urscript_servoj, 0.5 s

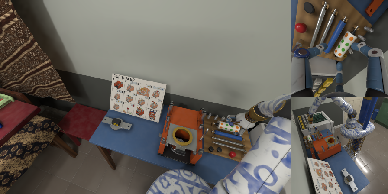R joints 27 44 2 92 10 32 -35, 582 -224 910, 25 1 -97, 97 2 25, 70, tips 0 -43 146, 37 21 146, -37 21 146. Torso joints 580. Base. Camera 16 175 1605, 66 21 -72, 31 -95 0
servoj([0.4770, 0.7610, 0.0301, 1.6022, 0.1801, 0.5608, -0.6179])
rq_move(130)
set_thumb([0.000, -0.043, 0.146])
set_index([0.037, 0.021, 0.146])
set_middle([-0.037, 0.021, 0.146])
set_torso([0.580])
set_base([0.000, 0.000, 0.0000])

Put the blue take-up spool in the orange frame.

servoj([0.5157, 0.9500, 0.0551, 1.5398, 0.1840, 0.4312, -0.6667])
rq_move(129)
set_index([0.038, 0.022, 0.146])
set_base([0.000, 0.000, 0.0003])
